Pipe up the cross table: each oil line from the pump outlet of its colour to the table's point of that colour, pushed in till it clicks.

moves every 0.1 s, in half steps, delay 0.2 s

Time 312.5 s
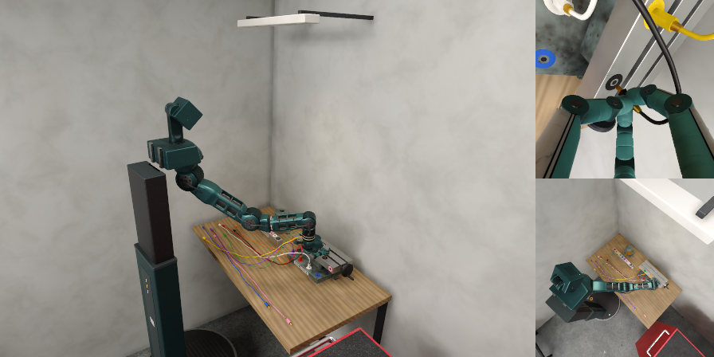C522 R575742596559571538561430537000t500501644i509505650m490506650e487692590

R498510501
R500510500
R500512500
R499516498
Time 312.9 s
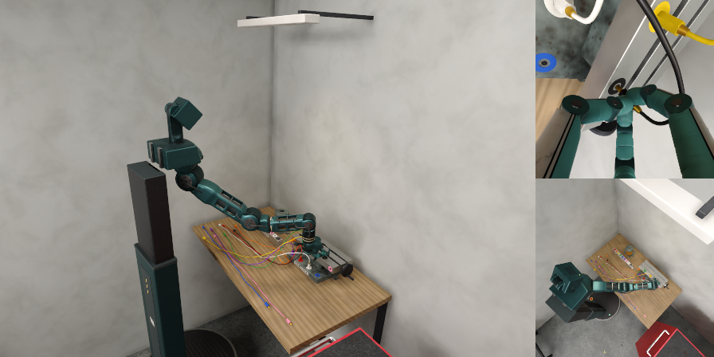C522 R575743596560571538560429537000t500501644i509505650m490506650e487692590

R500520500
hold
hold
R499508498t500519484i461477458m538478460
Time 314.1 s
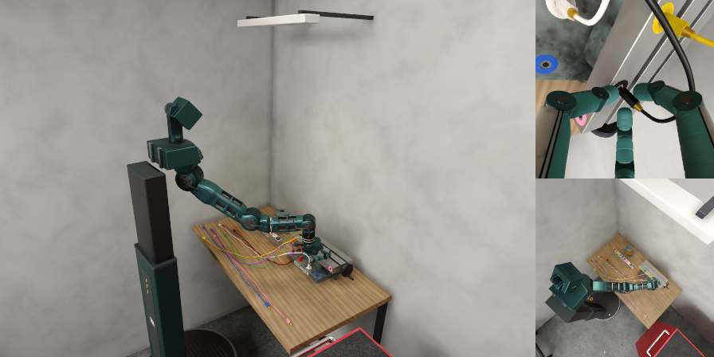C522 R575743596560571538561430537025t500482651i519511653m480511652e486692590

R500482500499500498500t500498501
R500488500t500501500
hold
hold
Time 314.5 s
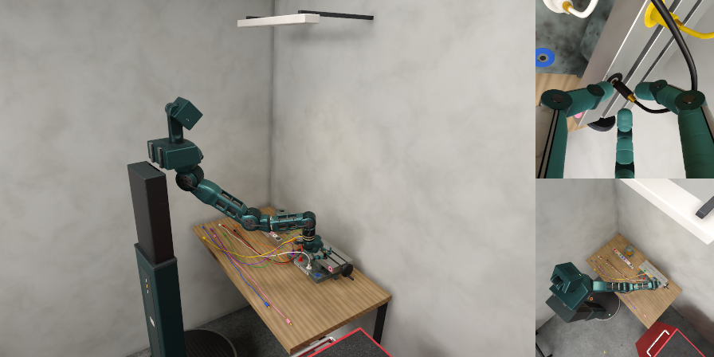C522 R575740596560571537560430537028t500477653i519511652m481511652e486693590

hold
Ri484491496m516491496
Ri478487487m522487487
Ri478487486m522487486
Ri480488484m520488484
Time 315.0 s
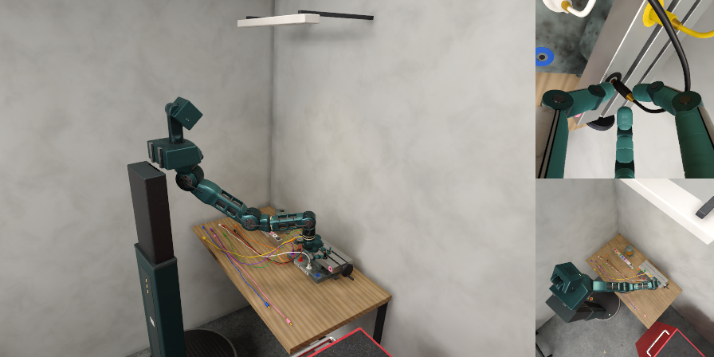C522 R576740596560571537560429537010t500478653i508505649m492505649e486692590

Ri480488483m520488483
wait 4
R498506501
R498510501
R498516501
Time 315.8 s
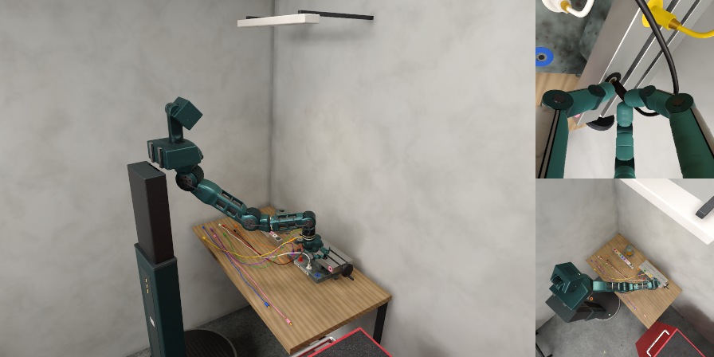C522 R576740596560571537560429537009t500478653i508504648m492504648e486693590

R498522501
R500528500
R499532498
R497530500
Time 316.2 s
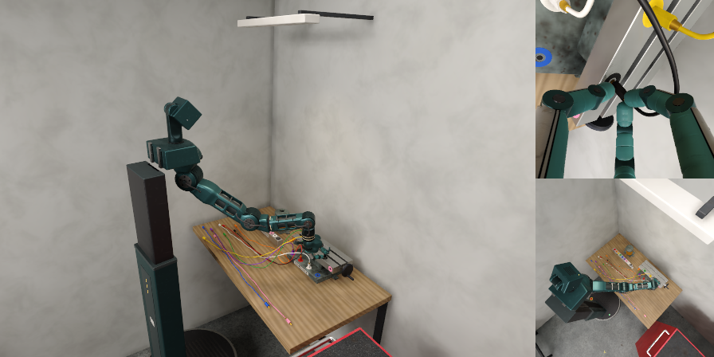C522 R576741596561570538559428537010t500478653i508504648m492504648e486692590

hold
hold
hold
R497506500t500502500i501500501m499501501
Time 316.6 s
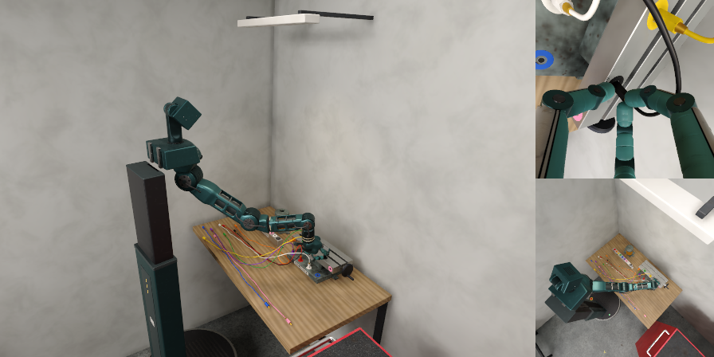C522 R576742596561570538559428537010t500478653i508505647m493504648e486693590

R497494500i512507506m487507506
R500492500i514508507m485508507
Rm488507505
Ri507504503m498501501
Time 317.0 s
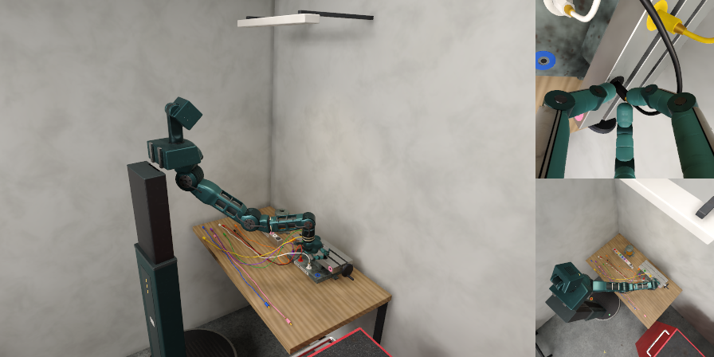C522 R576741596560571537560429537021t500480653i516509652m484509652e486693590

R496494501i504502501m503499499
R485478494i502501500
R472460481498498501500i500500499
R459452466489492499500
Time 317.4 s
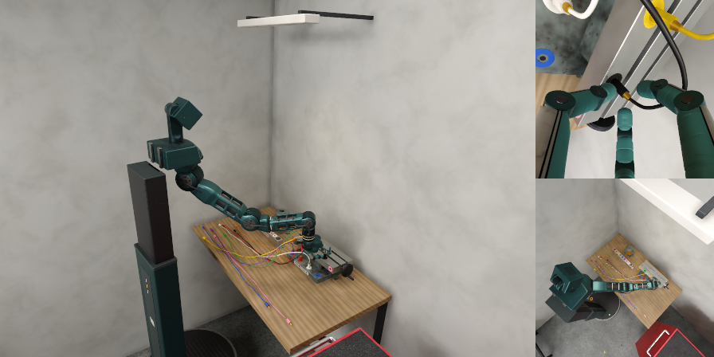C522 R574739596560571537560430537027t500480653i521512654m482511653e486694590

R448458457476486496500i499499499
R447486458468480497500i497498499
R453512463462476500500
R454526467458474502500
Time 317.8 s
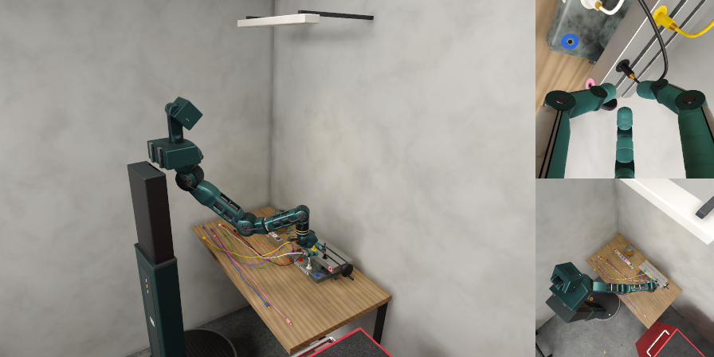C522 R564732587558575532555435553026t500480653i520512653m482510653e480701589

R451524470457474506500i498499500
R445522472457476506500
R441520473458476508500
R438518475456476509500
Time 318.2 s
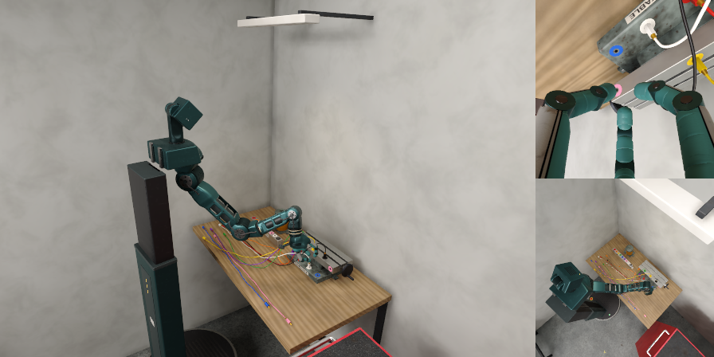C522 R554737580551584517544458579024t500480653i517510653m482510653e473709593

R439518477456476509500
R439520477457478510500
R440518478457478510500
R439516477457478510500
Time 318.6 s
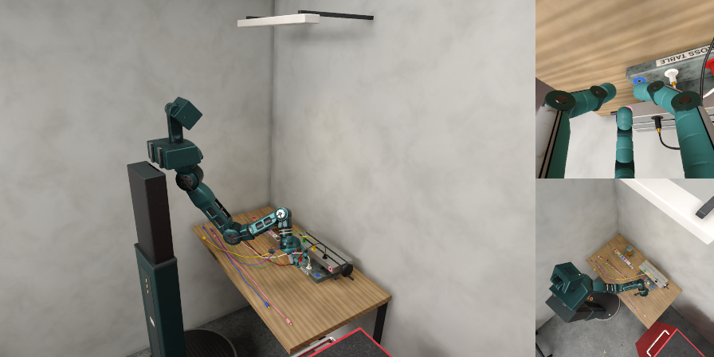C522 R540741574544590498530488595023t500480653i517510653m482510653e462717597

R436516476456476512500
R434516478456476512500
R436516479459478512500
R436516476459478512500
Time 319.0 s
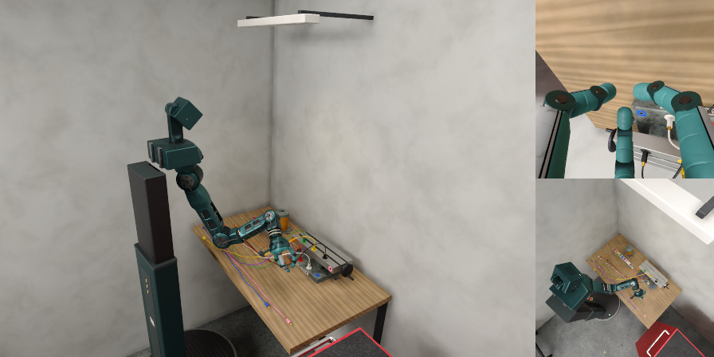C522 R526744568539589476513521597023t500480653i517510653m482510653e447725600

R436516476459478512500
R436516476459478512500
R436516476457476513500
R438518475457476513500
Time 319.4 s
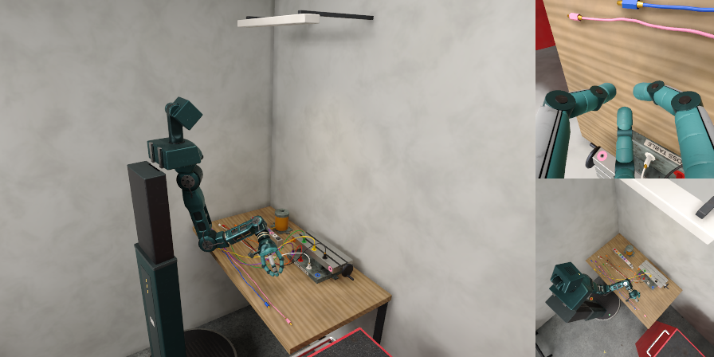C522 R513747563537582456494550587023t500480653i517510653m482510653e428730601

R436522474460478514500
R441534470460478514500
R450548465463478514500
R472552471477486510500
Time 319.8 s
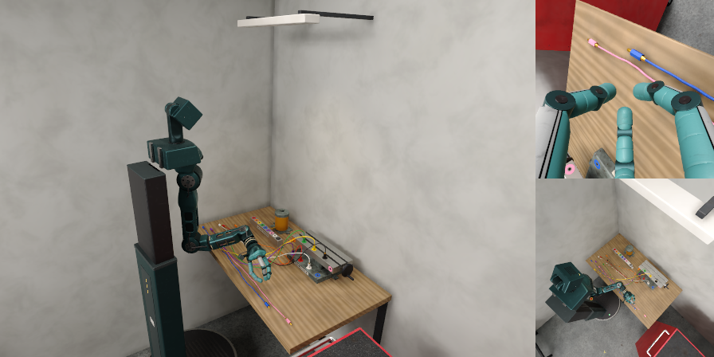C522 R499752556538569439474572565023t500480653i517510653m482510653e407730600

R494546479
R504528489498500501500
hold
hold
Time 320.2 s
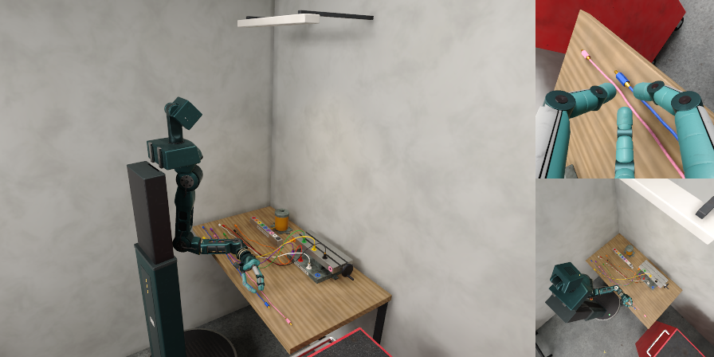C522 R496761552539564434467577555023t500480653i517510653m482510653e402730601

hold
hold
hold
R513504485
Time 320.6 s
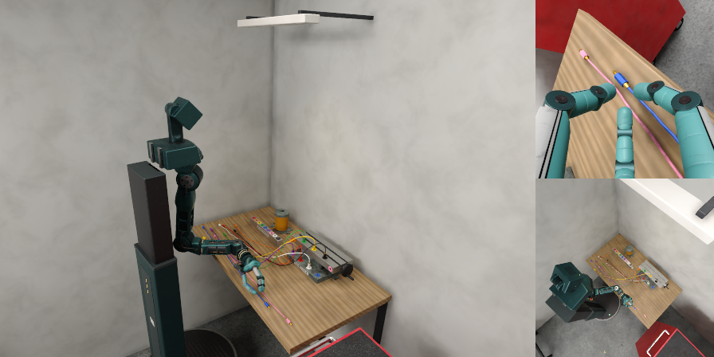C522 R496761552539564434467577555023t500480653i517510653m482510653e402730601

R525510470500498500500
R530516464
R529520465
R525526470
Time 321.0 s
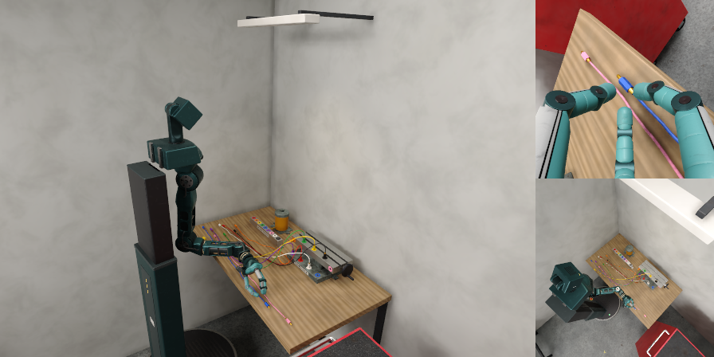C522 R500763547539564434466577555023t500480653i517510653m482510653e407730601

R518530478
R510526487
R503518495
R502508499
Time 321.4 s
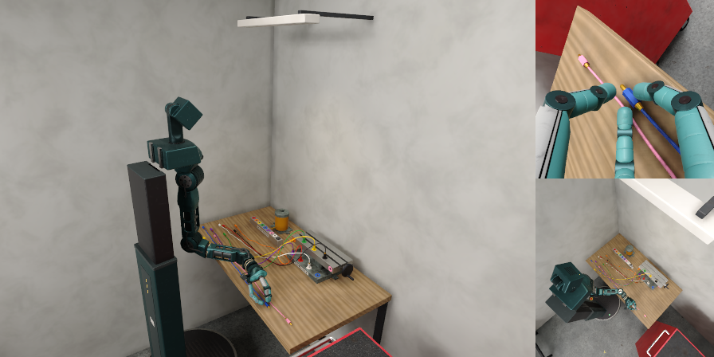C522 R505769542539564434466576555023t500480653i517510653m482510653e412731601

R499506498
hold
hold
R499508498t500504500i496498500m502499501
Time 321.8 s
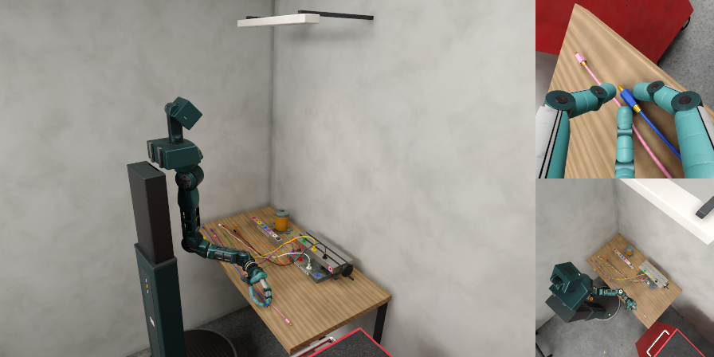C522 R505769542540564434467577555022t500480653i517510653m484509652e413731601

R499510498t500506500i495497500m504498501
R499512498t500506500i495497500
Rt500506500i495497500m504497500
Rt500505498i494497497m505497497
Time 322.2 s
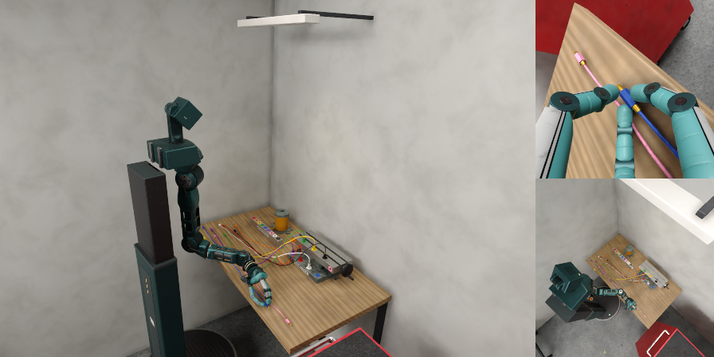C522 R505770542540564434467577555013t500486653i513507653m487508653e413731601

Rt500517491i478488486m521488486
Rt500526482i466480471m534480472
R498506497t500525481i463478465m537478466
Rt500521484i462478464m538478465
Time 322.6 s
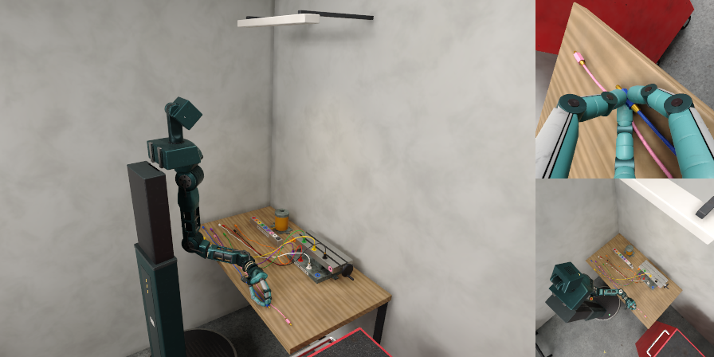C522 R505770542540564434467577555001t500497648i510506652m489506652e413731601

Rt500517487
Rt500515488m536479466
Rt500514489i464479467m535480468
Rt500514490i465480469m534480470
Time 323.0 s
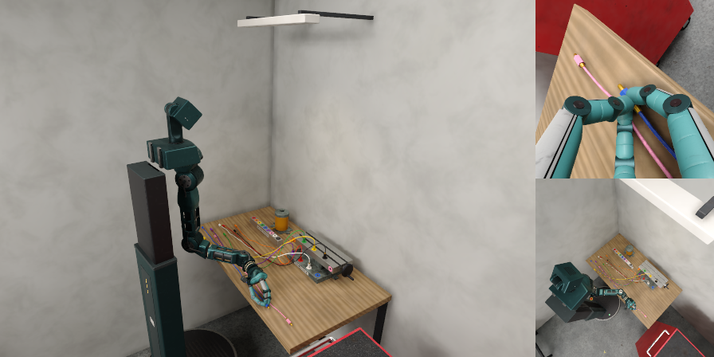C522 R505770541540564434467577555000t500502645i509505651m491505651e413731601

R498504501t500519484i459477457m540477459
R498500501t500521482i458476454m541476455
R500480500
R502452499502500499500i458476453
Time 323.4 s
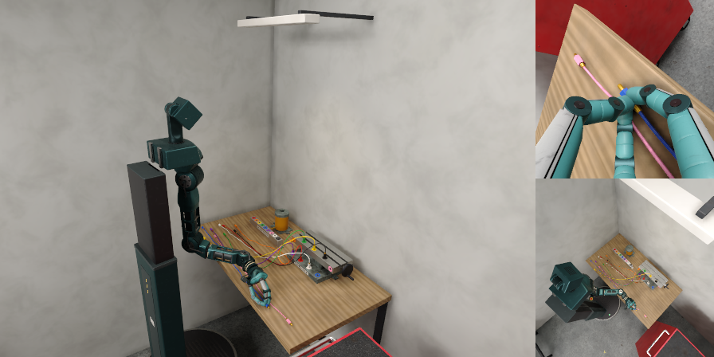C522 R505770541540564434467577555000t500503645i509505652m491505651e413731601

R514436505511508494500
R530442512524518489500
R545458518535522486500
R550476522539524488500
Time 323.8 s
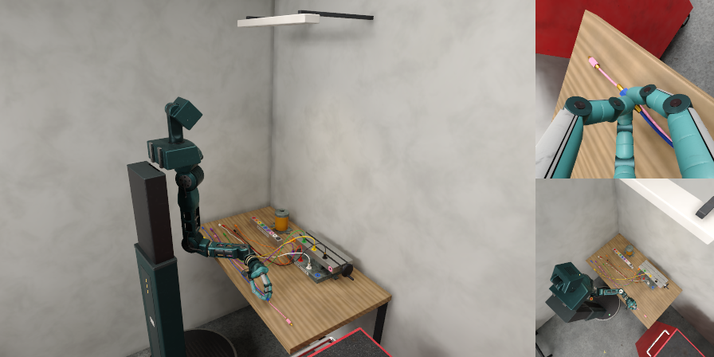C522 R508759542538568438474573563000t500503644i509505652m491505651e416731600

R551484526539524488500
R548486529540524489500
R545486528540524489500
R545488528540524489500
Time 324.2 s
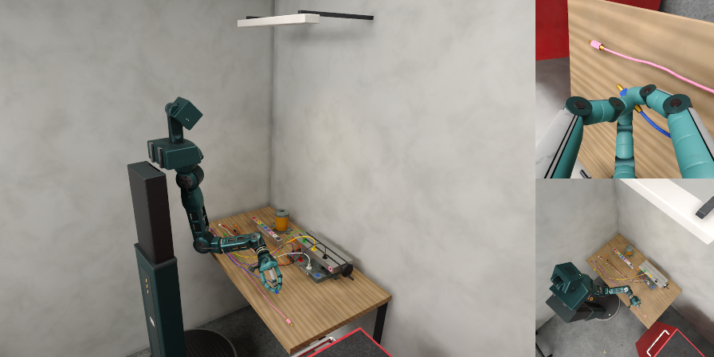C522 R518755548536581453493553584000t500503644i509505652m491505651e431729598

R545490528540526489500
R547490527541526491500
R547490527541524491500
R545490528540524489500
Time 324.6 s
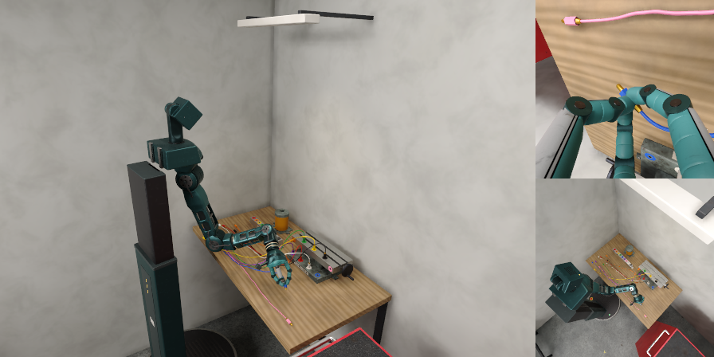C522 R528753555535589471513526596000t500503644i509505652m491505651e447725596

R543490530540524489500
R543490530541524491500
R545490531542524492500
R545490531541524491500
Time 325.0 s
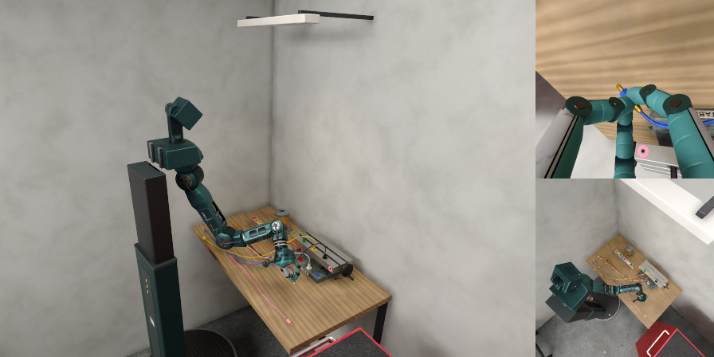C522 R537751562539592492531495595000t500503644i509505652m491505651e459719593

R545490531539524492500
R542490531541524494500
R543490532541526494500
R541492534541526494500
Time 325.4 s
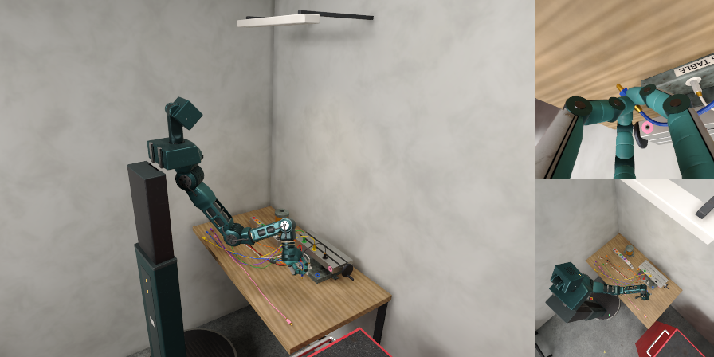C522 R547749569544589512546466582000t500503644i509505652m491505651e468712590

R543496532541524494500
R543498532542524492500
R546512536539524492500
R548532539538524493500
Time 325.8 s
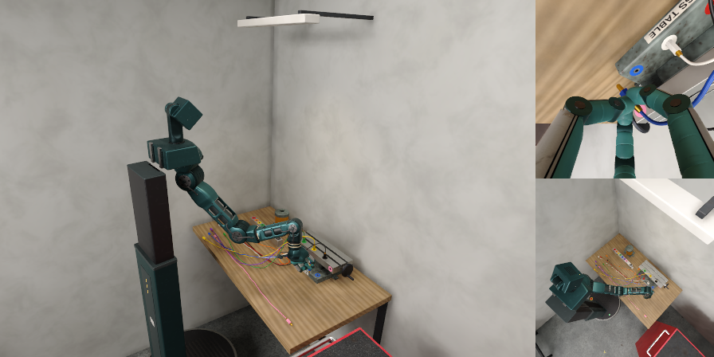C522 R557748577552580528557442558000t500503644i509505652m491505651e474706586

R540542532528518496500
R526544517513508497500
R512534509
hold
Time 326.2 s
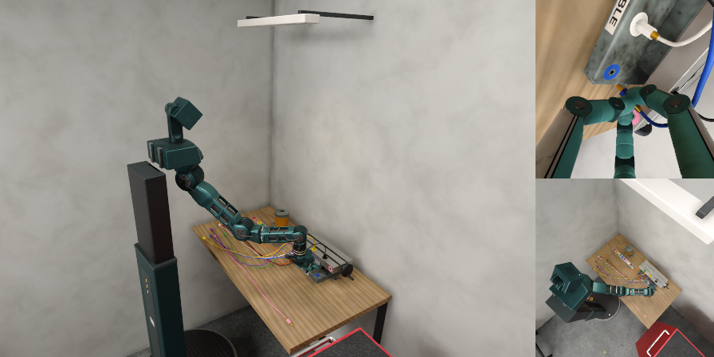C522 R565756584559572537561431538000t500503644i509505652m491505651e478702585

hold
hold
R500506500500498497500
R501510502499496496500
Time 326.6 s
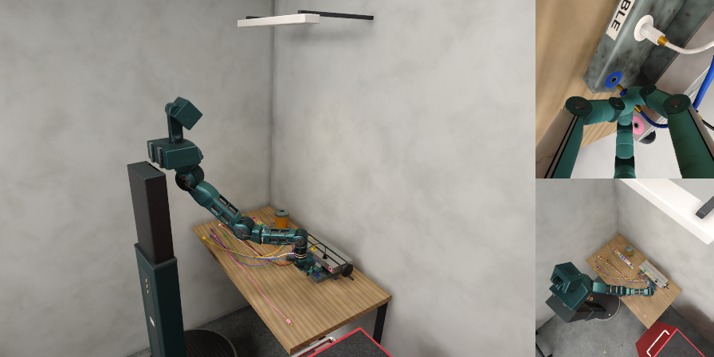C522 R566757584559572537561430538000t500503644i509505652m491505651e478702585

R500512500
R500510500
R500508500
R500508500
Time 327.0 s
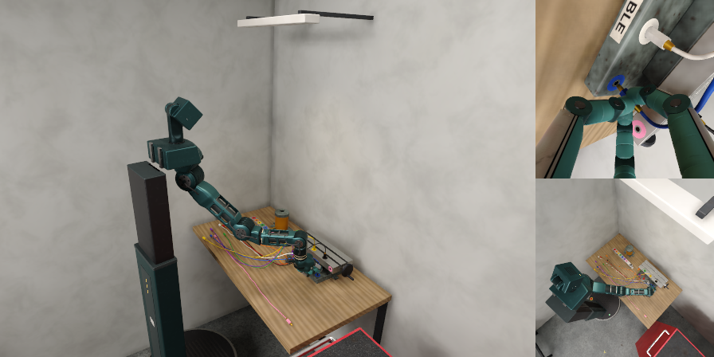C522 R566760584560571538559430539000t500503644i509505652m491505651e478702585

R500508500
R500510500
R499512498
R497514500
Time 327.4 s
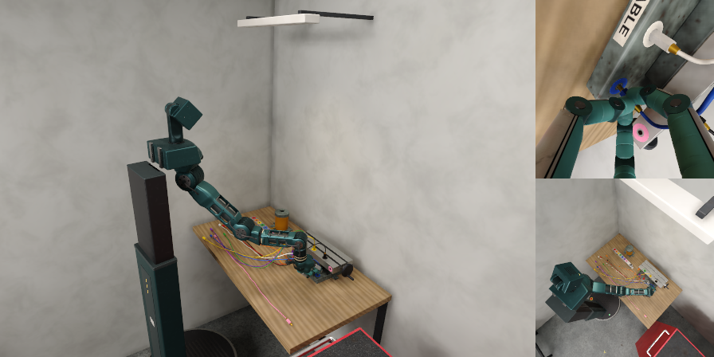C522 R566761584560571538559429539000t500503644i509505652m491505651e478702585

hold
R500510500
hold
hold
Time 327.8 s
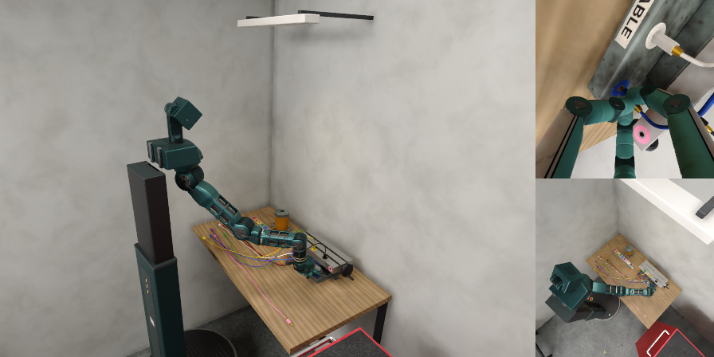C522 R566762584560570538558429539000t500503644i509505652m491505651e478702585

R498506501i458476454
R498502501t500511490i466480468m533481469
Rt500493502i487492490m513493491
Rt500480507i505503500m495503500
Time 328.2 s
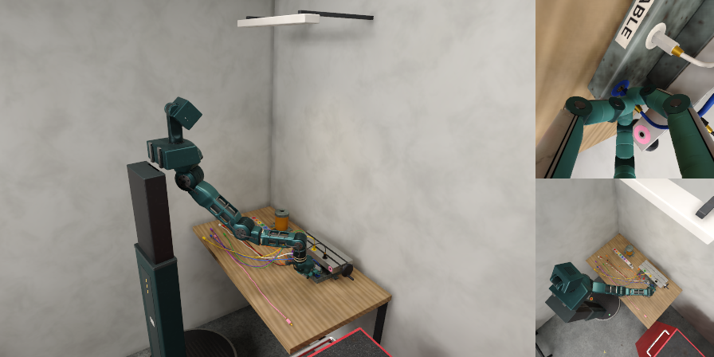C522 R566762584560571538559429539000t500503644i509505652m491505651e478702585

R499502498t500479508i507504501m493504501
R500498500t500483507i508505502m492505502
R503490500
R501486502501502502500t500496502i502501501m498501501
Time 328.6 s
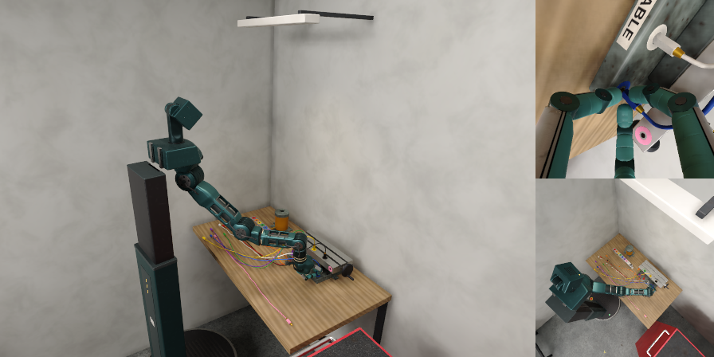C522 R566761584560571538559429539017t500484651i515509652m485509652e478702585

R501482502
R501482502503502500500t500499500i499499500m501499500
R501488502t500501500
hold
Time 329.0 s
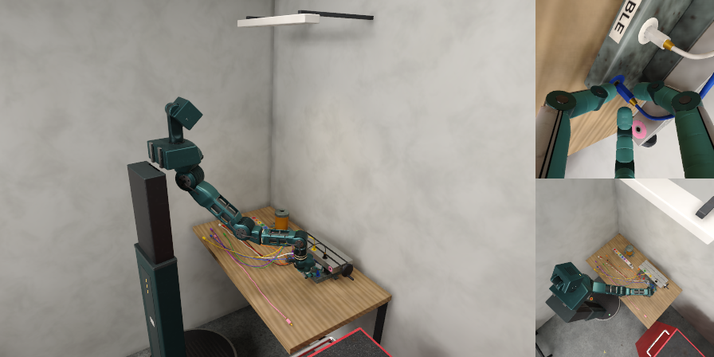C522 R566758584560571538560429538022t500480653i517510653m483510653e478702585

hold
hold
Ri491495500m509495500
Ri478487486m522487486
R500500500i478487486m522487486
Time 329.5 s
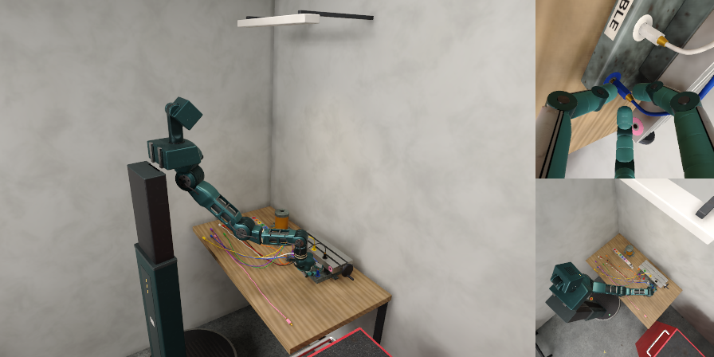C522 R566758584560571538560429537019t500481653i515509653m485509653e478702585

Ri479488484m521488484
Ri479488483m521488483
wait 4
R500506500
R500512500
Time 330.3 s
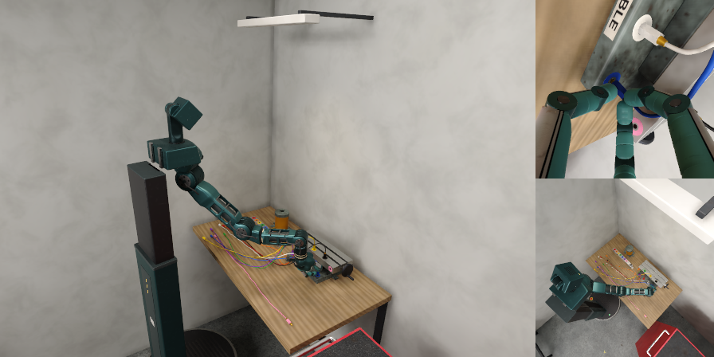C522 R566758585560571538560429537007t500482653i507504650m493504650e478702585

R499518498
R499524498
R499528498
R499530498
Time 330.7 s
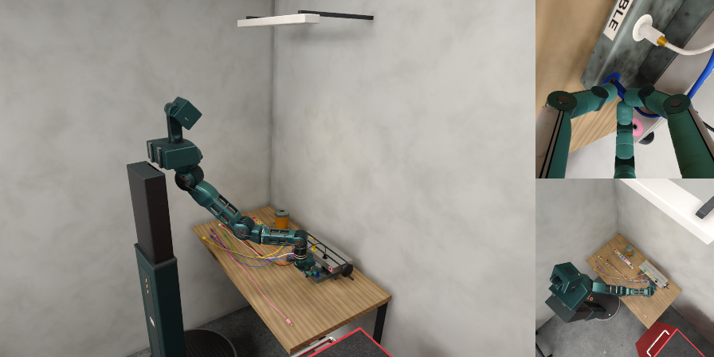C522 R566758584561570538559428537007t500482653i507504650m493504650e478701585

R497530500
hold
hold
R499508498t500499500i511507504m488507504
